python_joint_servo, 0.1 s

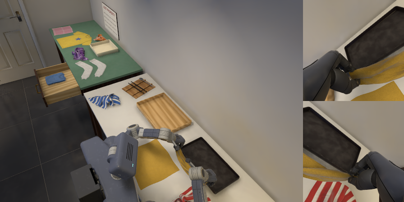R joints 37 74 -66 108 47 -98 54, 507 -130 948, 1 0 -100, 100 1 1, 0, tips 14 40 125, 22 51 126, 4 50 126, -13 47 122, -27 49 109. L joints 37 69 -63 109 43 -101 51, 505 144 942, 1 0 -100, -100 -1 -1, 0, tips 15 -32 124, 23 -47 125, 5 -46 125, -13 -47 122, -28 -49 110. Torso joints 485. Base. Camera -98 -537 2159, 37 65 -66, 87 -49 0
right.servo_j([0.641, 1.285, -1.146, 1.887, 0.817, -1.708, 0.949])
right.gripper.move(0.000)
right.move_thumb(0.014, 0.040, 0.125)
right.move_index(0.022, 0.051, 0.126)
right.move_middle(0.004, 0.050, 0.126)
right.move_ring(-0.013, 0.047, 0.122)
right.move_little(-0.027, 0.049, 0.109)
left.servo_j([0.648, 1.202, -1.094, 1.907, 0.743, -1.759, 0.891])
left.gripper.move(0.000)
left.move_thumb(0.015, -0.032, 0.124)
left.move_index(0.023, -0.047, 0.125)
left.move_middle(0.005, -0.046, 0.125)
left.move_ring(-0.013, -0.047, 0.122)
left.move_little(-0.028, -0.049, 0.110)
torso.move(0.485)
base.move(0.000, 0.000, 0.000)

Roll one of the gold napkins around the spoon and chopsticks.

right.servo_j([0.662, 1.279, -1.136, 1.986, 0.841, -1.775, 0.998])
right.move_thumb(0.020, 0.076, 0.106)
right.move_index(0.019, 0.029, 0.115)
right.move_middle(0.005, 0.040, 0.120)
right.move_ring(-0.013, 0.048, 0.122)
left.servo_j([0.681, 1.218, -1.110, 2.008, 0.787, -1.811, 0.957])
left.move_thumb(0.017, -0.052, 0.117)
left.move_index(0.020, -0.036, 0.120)
left.move_middle(0.004, -0.042, 0.122)
left.move_ring(-0.013, -0.048, 0.122)
